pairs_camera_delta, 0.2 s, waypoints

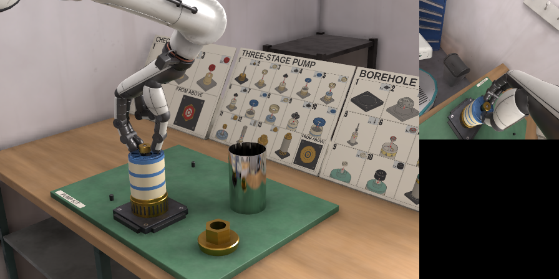R -136 7 1116, 3 93 35, -88 -14 45, 30, tips 21 41 177, 33 92 178, 9 92 178, -14 57 94, -30 56 84. Base. Camera 594, -4 -93 -36

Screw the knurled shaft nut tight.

position x=+0 y=+0 z=+0 rotation rx=-0.1 ry=+0.0 rz=+0.1 grip=-11 thumb thumb_x=+0 thumb_y=+6 thumb_z=+0 index index_x=+0 index_y=-5 index_z=+0 middle middle_x=+0 middle_y=-6 middle_z=+0 ring ring_x=+0 ring_y=+0 ring_z=+0 little little_x=+0 little_y=+0 little_z=+0 | base forward=+0 left=+0 turn_left=+0.0
